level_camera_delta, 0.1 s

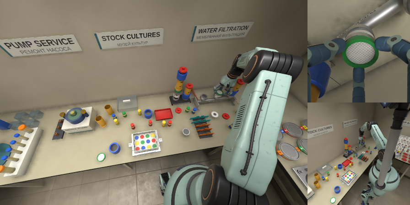R 491 637 553, 0 100 1, -55 -1 83, 45, tips 0 -28 146, 27 16 146, -27 16 146. Base. Head -9 54. Camera 770, 0 81 58, 100 0 0

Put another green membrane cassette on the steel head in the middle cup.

R500500500500500500505t500496500i503502500m497502500 B500500500
